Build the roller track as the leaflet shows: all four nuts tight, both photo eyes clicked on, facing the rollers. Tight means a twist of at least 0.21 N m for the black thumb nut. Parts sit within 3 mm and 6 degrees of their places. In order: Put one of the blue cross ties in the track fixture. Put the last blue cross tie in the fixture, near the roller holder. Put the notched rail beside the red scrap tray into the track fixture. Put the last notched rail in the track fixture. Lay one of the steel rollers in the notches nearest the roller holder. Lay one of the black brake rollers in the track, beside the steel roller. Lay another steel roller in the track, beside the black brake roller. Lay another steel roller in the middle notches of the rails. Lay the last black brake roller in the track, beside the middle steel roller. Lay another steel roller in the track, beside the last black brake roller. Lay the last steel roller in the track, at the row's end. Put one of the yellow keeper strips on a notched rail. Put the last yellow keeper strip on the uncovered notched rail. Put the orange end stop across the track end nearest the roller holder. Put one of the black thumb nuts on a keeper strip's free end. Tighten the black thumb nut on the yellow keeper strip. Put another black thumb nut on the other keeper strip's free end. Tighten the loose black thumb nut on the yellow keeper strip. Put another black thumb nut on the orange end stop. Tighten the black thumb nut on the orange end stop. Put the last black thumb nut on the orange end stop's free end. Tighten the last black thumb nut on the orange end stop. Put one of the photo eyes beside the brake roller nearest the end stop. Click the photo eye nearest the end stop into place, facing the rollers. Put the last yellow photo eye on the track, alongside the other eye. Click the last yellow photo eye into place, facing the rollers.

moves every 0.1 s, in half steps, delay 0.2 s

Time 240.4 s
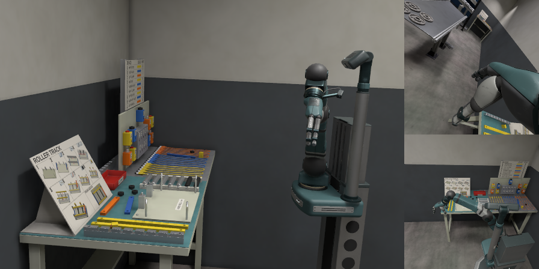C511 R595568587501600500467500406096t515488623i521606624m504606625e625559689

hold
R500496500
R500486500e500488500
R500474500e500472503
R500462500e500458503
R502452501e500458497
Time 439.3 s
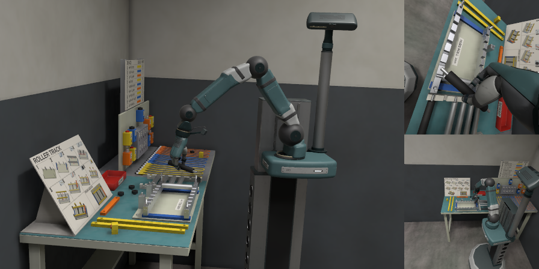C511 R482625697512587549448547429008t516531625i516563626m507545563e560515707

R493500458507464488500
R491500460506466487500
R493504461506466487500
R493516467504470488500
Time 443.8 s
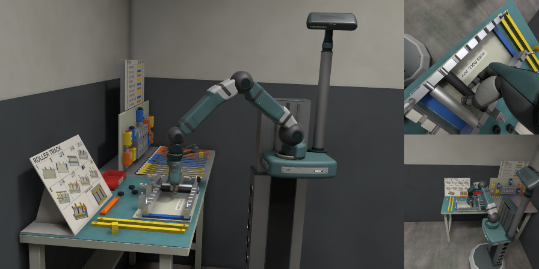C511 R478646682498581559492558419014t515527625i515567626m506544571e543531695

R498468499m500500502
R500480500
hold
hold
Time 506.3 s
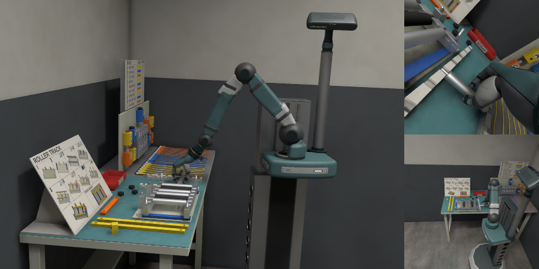C511 R481653730500600505400500509008t515530624i515563625m507544572e550523723

Rm500500497
Rm500500497
hold
Rm500500497
hold
Rm500500497
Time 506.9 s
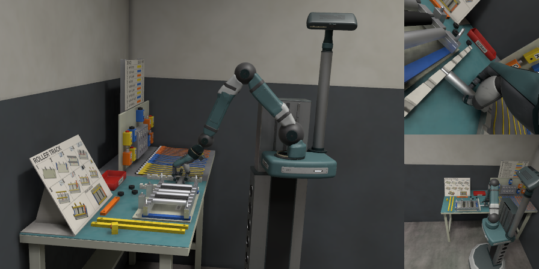C511 R480653730500600505400500509008t515530624i515563625m507544567e550523723

R500494500
R500484500
R502466501m499501499
R503448500
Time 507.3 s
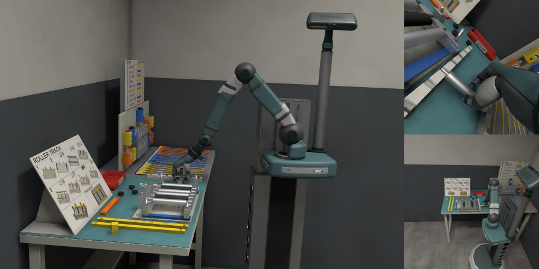C511 R480653730500600505400500509008t515530624i515563625m507544563e550523723

R501420498
R500400497501498498500
R497400488502494497500
R498418473502488494500
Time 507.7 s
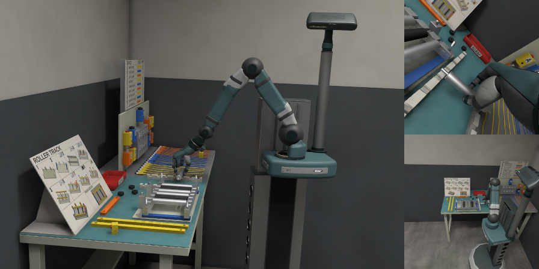C511 R481640730500600505400500509009t515531623i515563625m506545563e557517721

R496448453505480491500
R493472438507474488500
R490488426508468486500
R489496417510464485500
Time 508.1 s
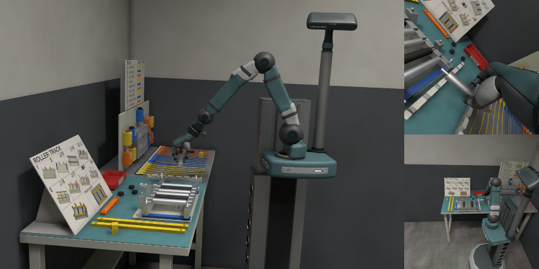C511 R480626724504600508400504499009t515531623i515563625m506545563e569510718

R492500414510462485500
R492500411508462486500
R492500411510464488500
R493500413510464488500
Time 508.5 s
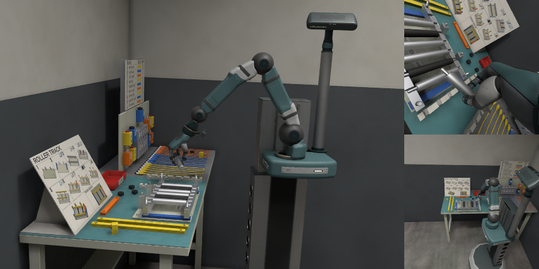C511 R479625709511598517405515475008t515531623i515563625m506545563e567511713

R493500413510464488500
R494500411510464488500
R494500411510462488500
R496500412510464488500
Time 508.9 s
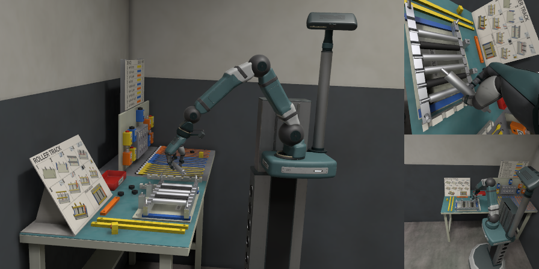C511 R477625692514595527416526452008t515531623i515563625m506545563e563514707

R496500412510464488500
R496500412509464489500
R495500414509464489500
R495500414509464489500
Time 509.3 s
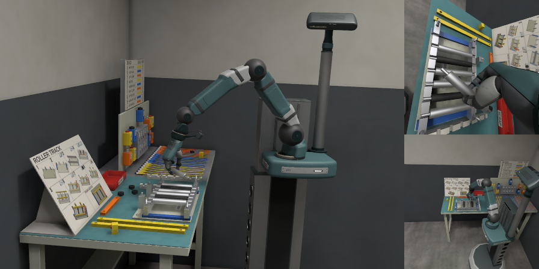C511 R476625675514591538434537435008t515531623i515563625m506545563e557518700

R496500415509464489500
R496502415509466489500
R498500416509466489500
R497500418509466489500
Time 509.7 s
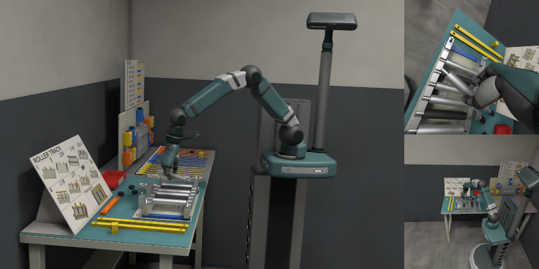C511 R475625658510588547456546423008t515531623i515563625m506545563e552524691

R497502418509466489500
R497506421509468489500
R497516431507472491500
R498532448505478494500
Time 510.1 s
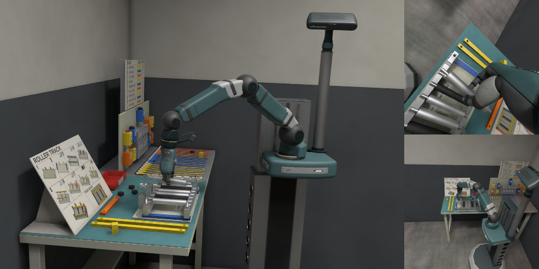C511 R474625642505584555479554419008t515531623i515563625m506545563e547534681

R498552470502488497500
R500564487
R500560497500498500500
R500544500
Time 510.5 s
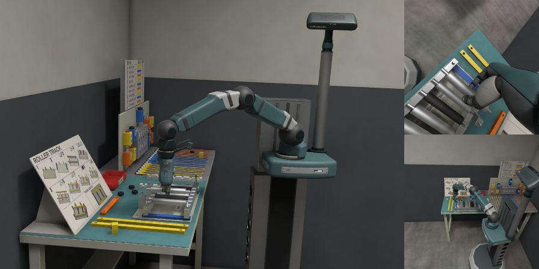C511 R474633633501582558492558419008t515531623i515563625m506545563e543546673

R500522500
hold
hold
hold
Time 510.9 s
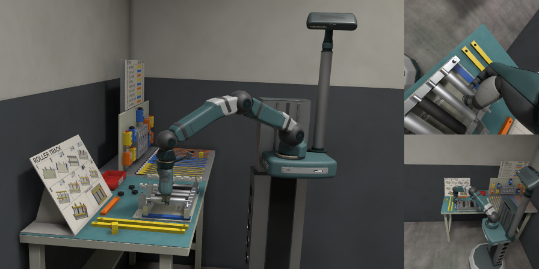C511 R473641632501582558493558419008t515531623i515563625m506545563e541550672

hold
R500502503
R502504504500502500500
R501508506
R501512506501502498500
R500512503
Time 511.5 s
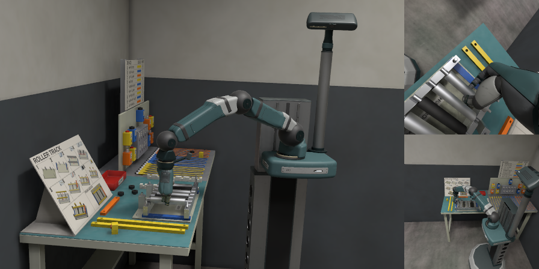C511 R474642633501582558492558419008t515531623i515563625m506545563e541550672

R500510497
R499510494
R501510496500498500500
R500510497
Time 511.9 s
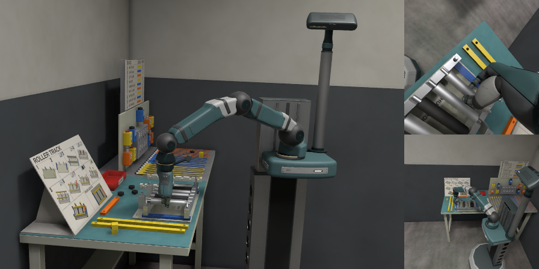C511 R473644633502581558492558419008t515531623i515563625m506545563e540551672

R501510498
hold
hold
hold
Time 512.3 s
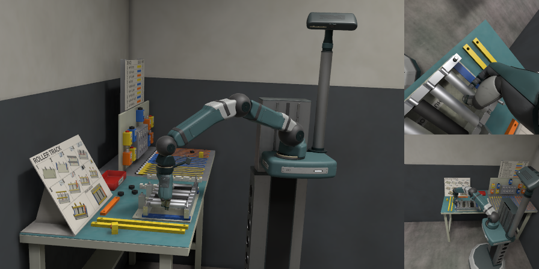C511 R473646633501581558493558419008t515531623i515563625m506545563e540553671

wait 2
R500500500t501507499i501492498
Rt500499500i500499500
Rt500499500i500501500
hold
R500498500
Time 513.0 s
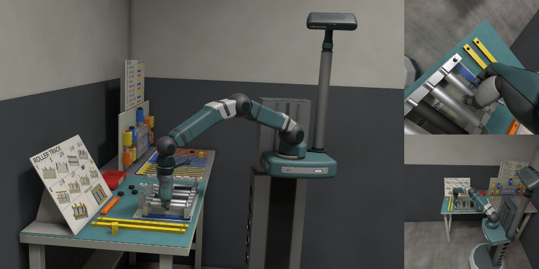C511 R474647632501581558492558419010t515529624i515563625m506545563e540553671

R501492496
R501480493
R499464494
R500444497
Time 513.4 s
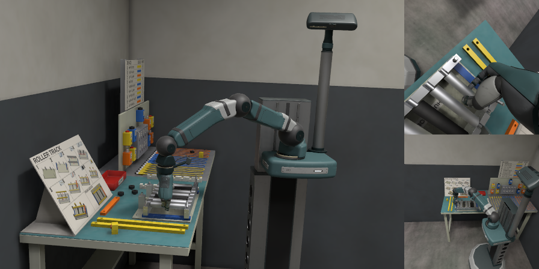C511 R474646632501581558492558419011t515529624i515565625m506545563e540553671

R498424499i500501500m500500502
R500420500t500499500
R500430500m500499507
R500454500i500501500m500499504
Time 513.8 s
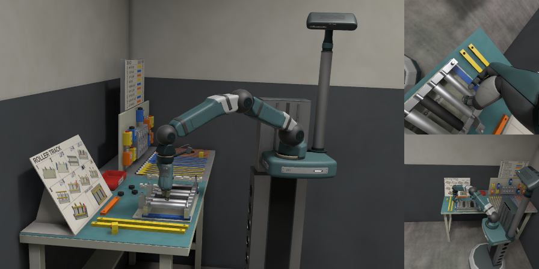C511 R473633631501581558492558419011t515529624i515565625m506545564e541549672

R500478500m500499507
Rm500500505
Rt501499501m500500505
hold
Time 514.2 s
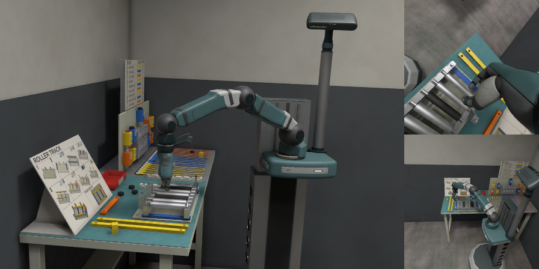C511 R473625631501581558492558419012t515528624i515567625m506543570e543545673

hold
hold
R501500498 B500500500
B497500507
B493500520
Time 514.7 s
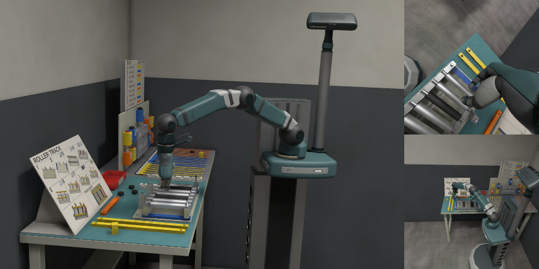C511 R473625631501581558492558419013t515527625i515567625m506543574e543545673

R503498500500498500500 B488500539
R503498500 B483499555
B479499568
R501500498 B476498577
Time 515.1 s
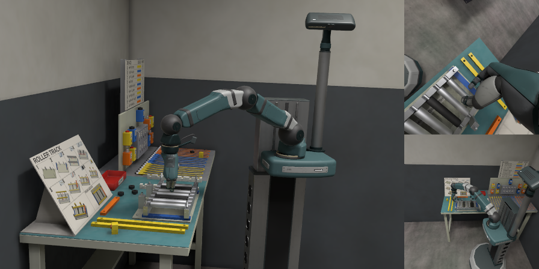C511 R480625627498581558498558419013t515527625i515567625m506543574e545545673

B474498584
B474497586
B474497585
B476497578
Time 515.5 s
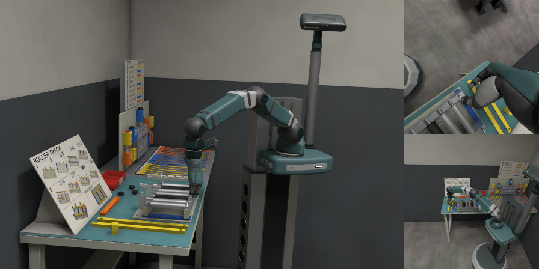C511 R501625614486581557514558420013t515527625i515567625m506543574e556545672

B478498567
B483498554
B487498540
R497500500 B493499523
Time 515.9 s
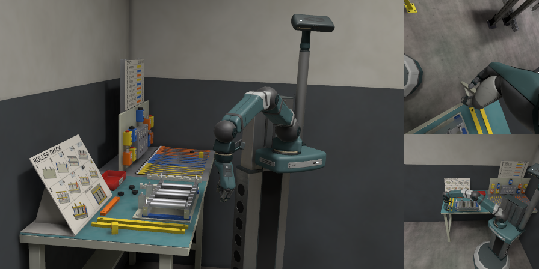C511 R524625605475581553530558424013t515527625i515567625m506543574e567545672

B493499502
R496500502 B484499480
B470500460
R492498507 B458501446
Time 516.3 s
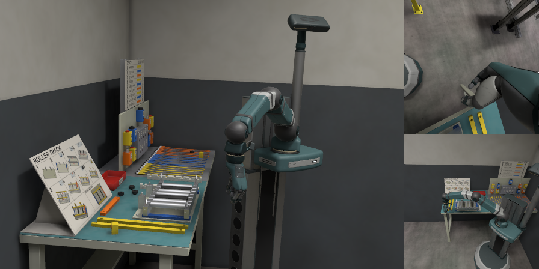C511 R530625604472581551533558426013t515527625i515567625m506543574e571545674

B452502441
R499500502500502500500 B455501446
B467500459
B483500478
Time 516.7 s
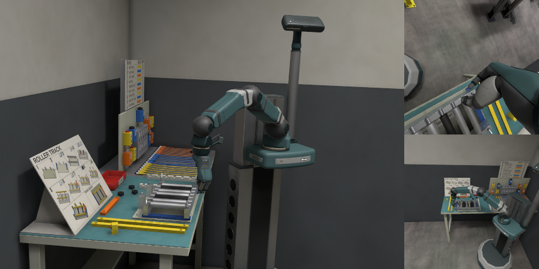C511 R499625631481581555522558422013t515527625i515567625m506543574e553546691

R505502494
R505502494500498500500
hold
hold
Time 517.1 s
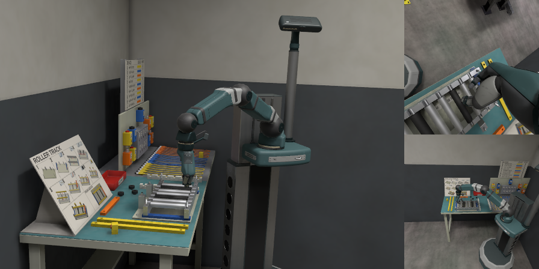C511 R490625642484581556517558420013t515527625i515567625m506543574e544545702

hold
hold
R492500494495502503500
R481498485491502508500
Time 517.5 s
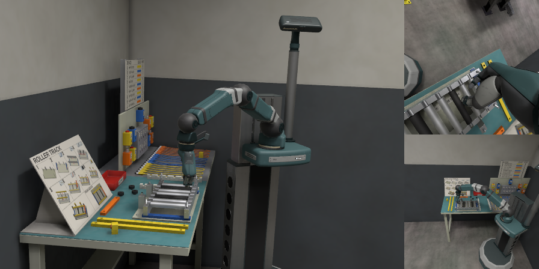C511 R490625642483581556518558421013t515527625i515567625m506543574e544545702

R466498473482504513500
R453500463477506520500
R446498459471508523500
R444498458470508525500
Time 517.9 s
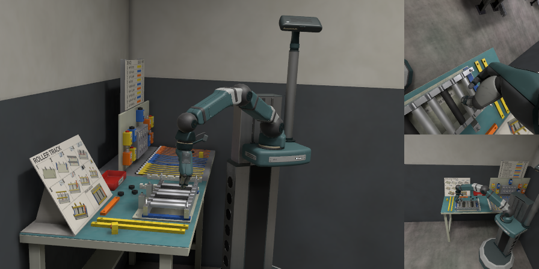C511 R485625637479585549512552415013t515527625i515567625m506543574e544545702

R443498457468508523500
R444500455468508523500
R444500455468506523500
R445502456470506525500
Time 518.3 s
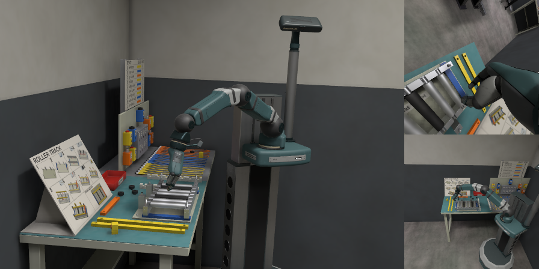C511 R473625628468589533500535406013t515527625i515567625m506543574e542546703

R445502456468506523500
R444504455468506523500
R448510459473504522500
R455524464475504518500
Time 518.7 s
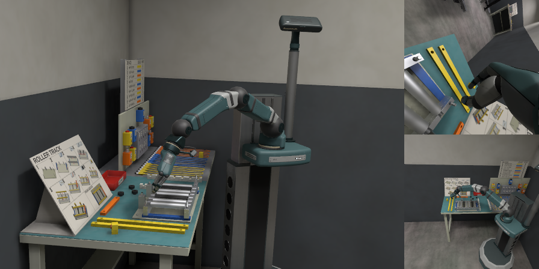C511 R462625618455588516491513401013t515527625i515567625m506543574e540549703

R470552476482502513500
R484574488490502510500
R494570495
R498552499
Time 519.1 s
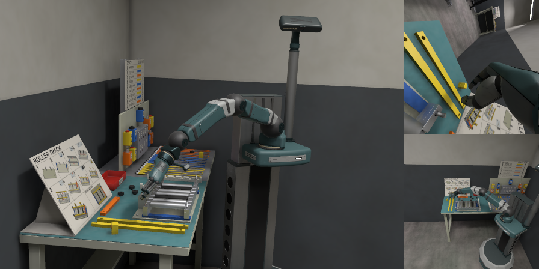C511 R453632612446584505488498401013t515527625i515567625m506543574e538556701

R501526498499500502500
R503512500
hold
hold
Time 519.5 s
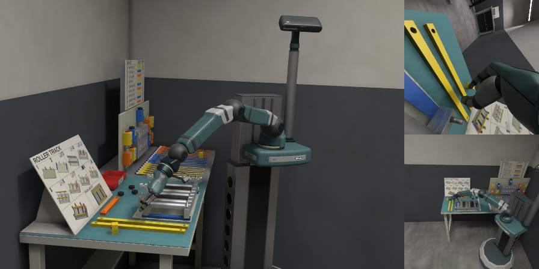C511 R453641611445583503488496401013t515527625i515567625m506543574e536562699

hold
R500530500
R502560501
R500572503
R500556500
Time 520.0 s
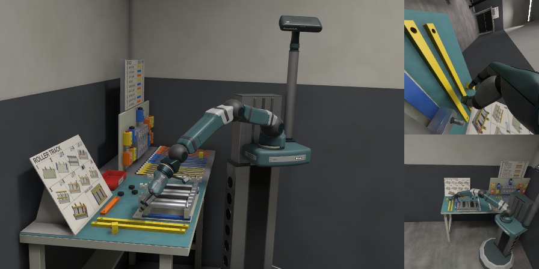C511 R453643611445583503488496401013t515527625i515567625m506543574e536563699

R500538500
R501522498
hold
hold
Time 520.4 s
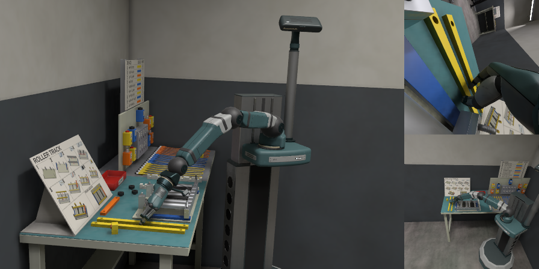C511 R453655611445583504488496401013t515527625i515567625m506543574e535571697

Rt501500500
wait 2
Rt501505500i500496500
hold
Rt501505500i500496500
Rt501506500i500496500
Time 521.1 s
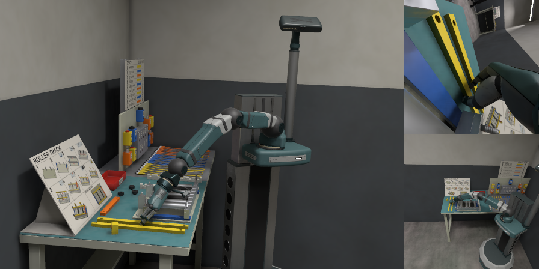C511 R453656611445583503488496401011t514528625i515565625m506543574e535571697

R501506498t501506500i500496500
Rt502507500i500501500
Rt502505499i500497499
Rt503510497i502491497m500500499
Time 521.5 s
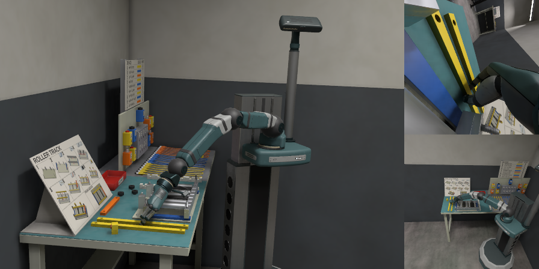C511 R453656612445583503488496401006t513532625i515562626m506543574e534571697

Rt503515494i502485495m500500497
Rt504517494i503484495
Rm500500497
Rm500500497
Ri502485495m500500497
Rm500500497
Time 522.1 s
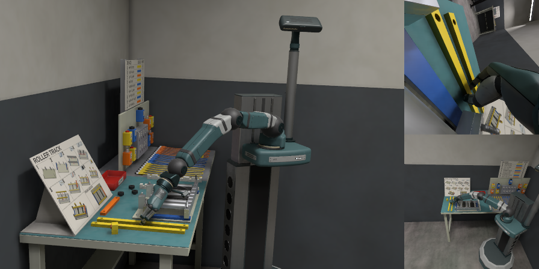C511 R453656612445583503488496401004t514533624i516560625m506543571e534571697

hold
Rm500500497
hold
Rm500500497
hold
R503502500
R503498500m500501499
R503484500
